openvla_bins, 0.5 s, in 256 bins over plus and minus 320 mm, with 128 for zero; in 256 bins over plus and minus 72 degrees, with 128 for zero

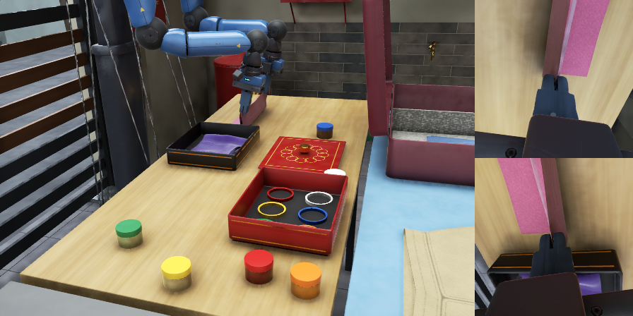R 23 -164 1510, -16 88 45, 93 29 -23, 2. L 105 -260 1727, -16 88 45, -93 -28 23, 2. Base. Camera 526, -4 -92 -39

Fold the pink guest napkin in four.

146 149 131 131 125 135 14 146 149 131 130 125 135 0 128 128 128
